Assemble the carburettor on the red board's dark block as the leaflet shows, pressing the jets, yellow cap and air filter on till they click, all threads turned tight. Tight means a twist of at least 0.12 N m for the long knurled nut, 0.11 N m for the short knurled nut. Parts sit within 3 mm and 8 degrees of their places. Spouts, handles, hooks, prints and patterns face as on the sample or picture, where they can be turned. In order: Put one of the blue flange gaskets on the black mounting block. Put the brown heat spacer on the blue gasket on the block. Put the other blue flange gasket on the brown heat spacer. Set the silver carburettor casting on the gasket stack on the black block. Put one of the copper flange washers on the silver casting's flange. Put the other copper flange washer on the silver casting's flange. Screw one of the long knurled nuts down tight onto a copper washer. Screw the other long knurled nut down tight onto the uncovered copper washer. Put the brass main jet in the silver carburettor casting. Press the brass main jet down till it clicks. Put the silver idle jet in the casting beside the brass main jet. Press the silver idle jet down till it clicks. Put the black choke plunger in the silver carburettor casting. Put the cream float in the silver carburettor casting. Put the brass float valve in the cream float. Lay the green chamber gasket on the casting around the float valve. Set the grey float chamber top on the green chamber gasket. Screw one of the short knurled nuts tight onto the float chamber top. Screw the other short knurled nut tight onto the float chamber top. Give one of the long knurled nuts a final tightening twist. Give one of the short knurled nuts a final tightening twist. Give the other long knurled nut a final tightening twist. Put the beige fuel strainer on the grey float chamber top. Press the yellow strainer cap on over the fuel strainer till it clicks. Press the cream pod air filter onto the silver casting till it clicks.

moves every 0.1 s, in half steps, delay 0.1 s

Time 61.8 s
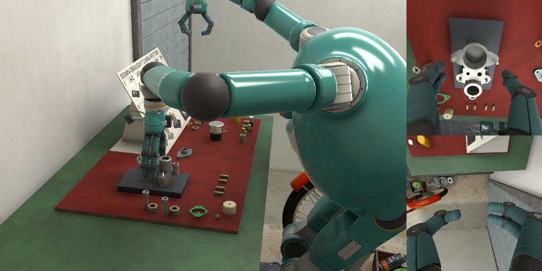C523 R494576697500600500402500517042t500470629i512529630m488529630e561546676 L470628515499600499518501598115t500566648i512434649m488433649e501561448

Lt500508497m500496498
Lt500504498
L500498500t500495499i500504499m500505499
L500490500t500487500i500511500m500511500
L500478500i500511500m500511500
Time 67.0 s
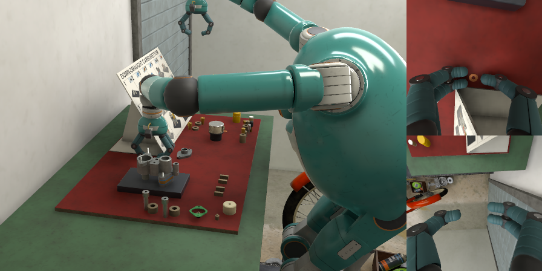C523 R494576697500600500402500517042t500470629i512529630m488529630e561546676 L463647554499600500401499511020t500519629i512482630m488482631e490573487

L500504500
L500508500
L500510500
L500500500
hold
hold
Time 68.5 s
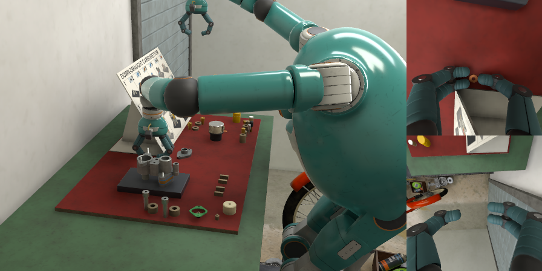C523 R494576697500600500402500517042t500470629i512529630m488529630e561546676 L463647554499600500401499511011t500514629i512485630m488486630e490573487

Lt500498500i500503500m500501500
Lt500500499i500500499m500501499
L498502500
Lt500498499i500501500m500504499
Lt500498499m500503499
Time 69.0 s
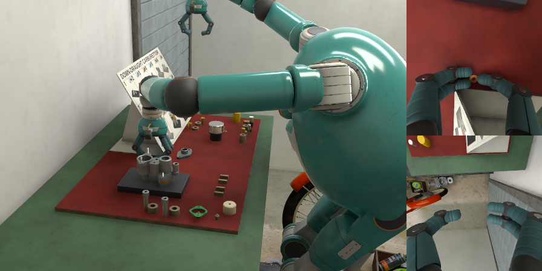C523 R494576697500600500402500517042t500470629i512529630m488529630e561546676 L463647554499600500401499511009t500514629i512489629m488487630e490573487

hold
Li500501500
Lm500503499
L500488500
L500466500
L500436500
L500412500
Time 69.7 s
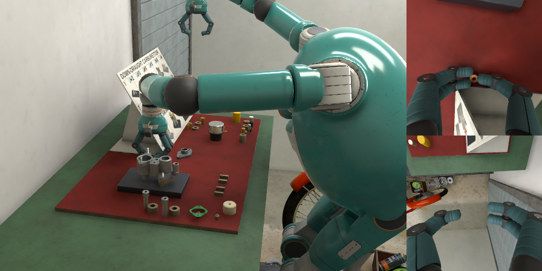C523 R494576697500600500402500517042t500470629i512529630m488529630e561546676 L463644554499600500401499511008t500514629i512490630m488487631e490572486

L503402487
L508406463
L513432435502500501500
L520464411506500501500
L525488397506500501500
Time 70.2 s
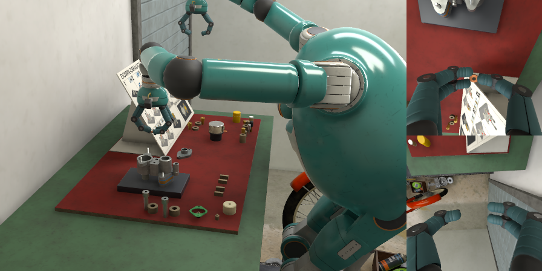C523 R494576697500600500402500517042t500470629i512529630m488529630e561546676 L465621547498600501401498511008t500514629i512490630m488487631e491560476

L524496394504500501500
L524500394504500501500
L524500394506500501500e558484398
L523504400506500501500e562484407
L522512410504500501500e560488424
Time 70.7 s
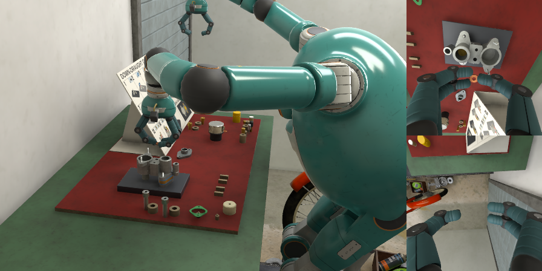C523 R494576697500600500402500517042t500470629i512529630m488529630e561546676 L471619518496600506401496511008t500514629i512490630m488487631e503557446

L514522439
L504528472
L503528493
L499512502
L500502502500500500500
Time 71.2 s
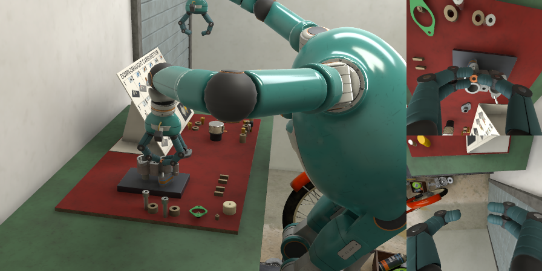C523 R494576697500600500402500517042t500470629i512529630m488529630e561546676 L475625504496600509401495511008t500514629i512490630m488487631e512556435

L500500500
hold
hold
L500502500
L500514500501500498500
L500526502503498495500
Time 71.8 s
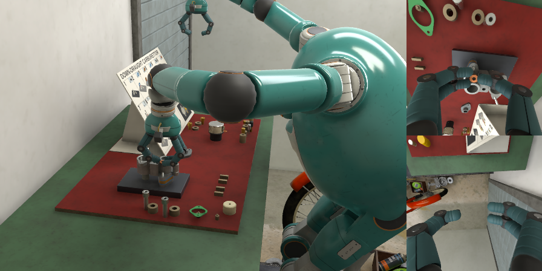C523 R494576697500600500402500517042t500470629i512529630m488529630e561546676 L475625505496600509401495511008t500514629i512490630m488487631e512556435

L500530502503498495500
L500528502
L500518500
hold
hold
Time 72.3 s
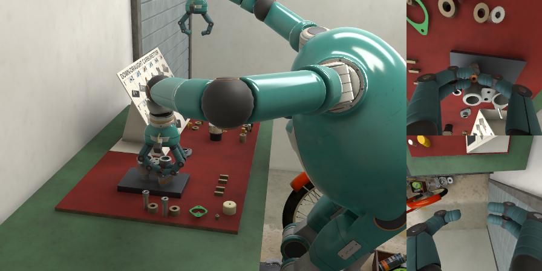C523 R494576697500600500402500517042t500470629i512529630m488529630e561546676 L475632505499599510401498510008t500514629i512490630m488487631e511560435

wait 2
L500500500
L498504500
L498506500
L500510500
L500512500
L500512500
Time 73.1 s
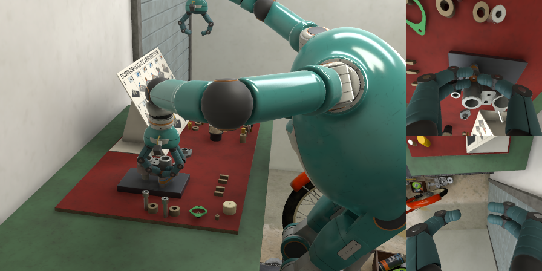C523 R494576697500600500402500517042t500470629i512529630m488529630e561546676 L475634505499599510401498510007t500513629i512490630m488488631e511560435

L500508502
Lm500503499
hold
L500500500
Lt500498499
Lt500499500m500502499
Lt500500499m500500499
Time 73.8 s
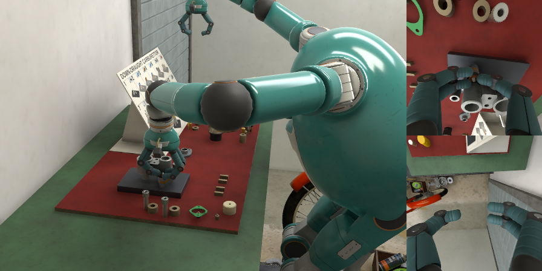C523 R494576697500600500402500517042t500470629i512529630m488529630e561546676 L475635505499599510401498510007t500513629i512490630m488488631e511561436

Lt500502500i500498500m500498500
Lt500503500i500497500m500497500
hold
hold
hold
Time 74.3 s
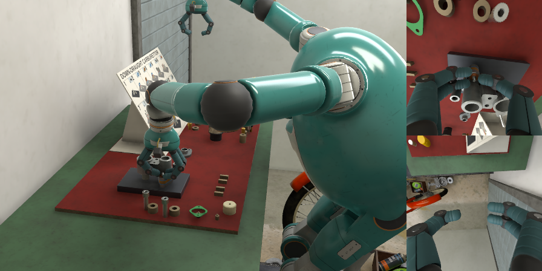C523 R494576697500600500402500517042t500470629i512529630m488529630e561546676 L475635505498599510401497510012t500516629i512488630m488485631e511561436

Lt500501500
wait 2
L500480500t500506500i500495500m500497500
L500454500
L500428502t500503500m500497500
L504412509
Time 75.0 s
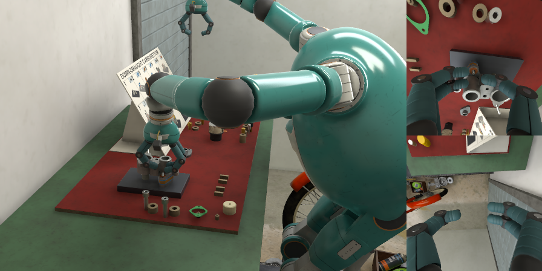C523 R494576697500600500402500517042t500470629i512529630m488529630e561546676 L475628505498599510401497510020t500521629i512483630m488483631e511559435

L514416534e488466519
L527434561498500499500
L536462582
L541486593498498499500
L542498597498498499500i500499501
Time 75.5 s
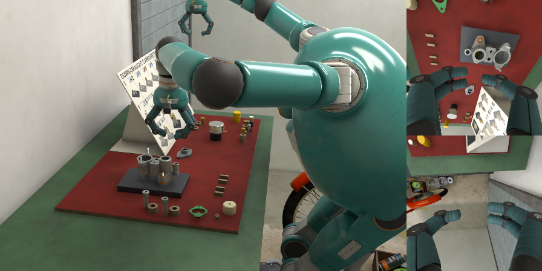C523 R494576697500600500402500517042t500470629i512529630m488529630e561546676 L481611520499600509400498510021t500520629i512482630m488482631e507552442

L542500599498498499500
L542502599498498500500e458496592
L542500599498498500500
L542500599498500499500
L542500597498500499500
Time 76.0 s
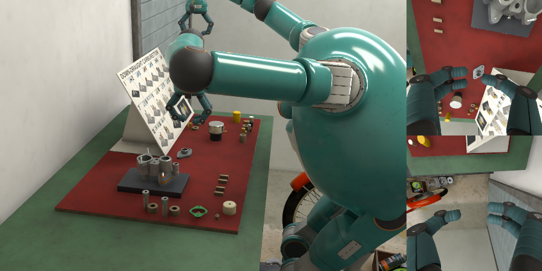C523 R494576697500600500402500517042t500470629i512529630m488529630e561546676 L492611547499600506400498508021t500520629i512482631m488482631e495552466

L542500597498498500500
L542500599498498500500
L542500599498498499500
L542500597
L542500597500498500500e516494603
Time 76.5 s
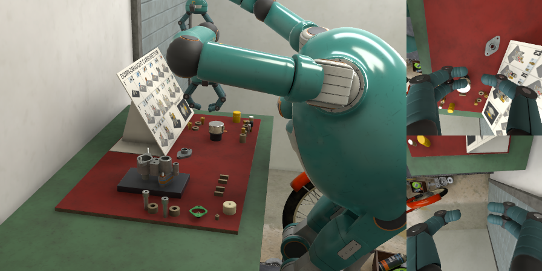C523 R494576697500600500402500517042t500470629i512529630m488529630e561546676 L503611574500600503400500506021t500520629i512482631m488482631e491553496

L542500597498498500500e525494603
L542500599e533498605
L542500599498498500500e543494601
L542504597e548500599
L539510594500498500500
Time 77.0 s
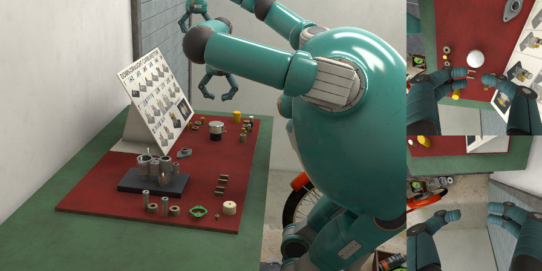C523 R494576697500600500402500517042t500470629i512529630m488529630e561546676 L515611601500600501400500505021t500520629i512482631m488482631e499551525

L534536580500498500500
L527562561500500500500
L514580534
L505584511
L500586502
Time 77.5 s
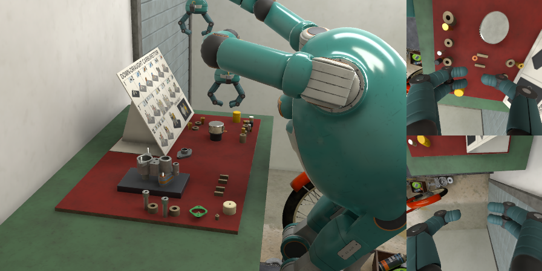C523 R494576697500600500402500517042t500470629i512529630m488529630e561546676 L522626617500600500400500504021t500520629i512482631m488482631e511559544

L500582500
L500564500
L498544500
L500522500
L502506500
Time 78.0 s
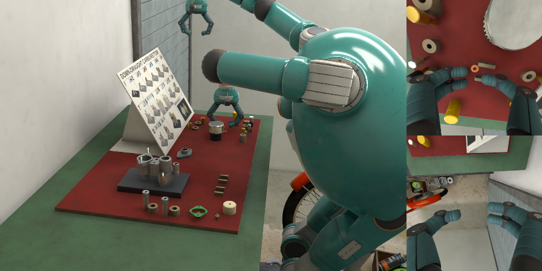C523 R494576697500600500402500517042t500470629i512529630m488529630e561546676 L521643617500600500400500504021t500520629i512482631m488482631e511570545

hold
hold
hold
L497508503
L495516503499500502500
L498518500
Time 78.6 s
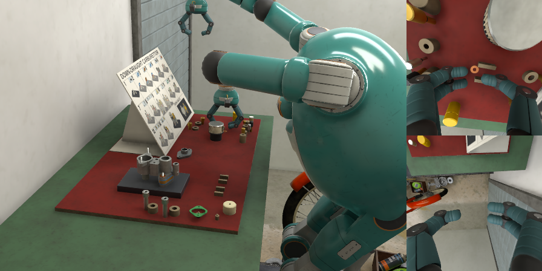C523 R494576697500600500402500517042t500470629i512529630m488529630e561546676 L521644617500600500400500504021t500520629i512482631m488482631e512570545

L500514500
L500508500
hold
hold
L500502500
L500504500
